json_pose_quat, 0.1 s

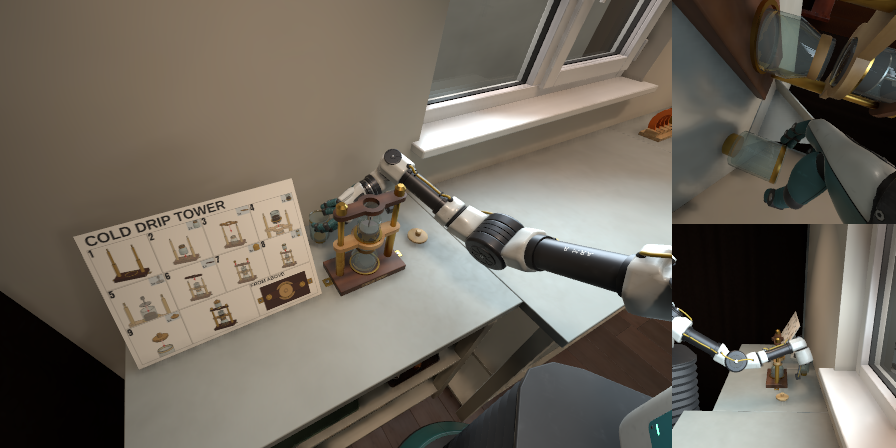R 689 -333 96, 88 26 -41, -28 96 0, 71, tips 15 4 124, 24 90 125, 7 90 126, -10 40 66, -21 39 59. Base. Camera 369 200 662, 33 -64 -69, -89 -46 1
{"arm": {"position": [0.689, -0.333, 0.096], "rotation": [0.538, -0.117, 0.831, 0.078], "gripper": 0.071, "thumb": [0.015, 0.004, 0.124], "index": [0.024, 0.090, 0.125], "middle": [0.007, 0.090, 0.126], "ring": [-0.010, 0.040, 0.066], "little": [-0.021, 0.039, 0.059]}, "base": [0.000, 0.000, 0.000]}

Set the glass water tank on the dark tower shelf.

{"arm": {"position": [0.689, -0.333, 0.078], "rotation": [0.538, -0.117, 0.831, 0.077], "gripper": 0.061, "thumb": [0.015, 0.009, 0.124], "index": [0.024, 0.085, 0.125], "middle": [0.007, 0.085, 0.126], "little": [-0.021, 0.039, 0.060]}}
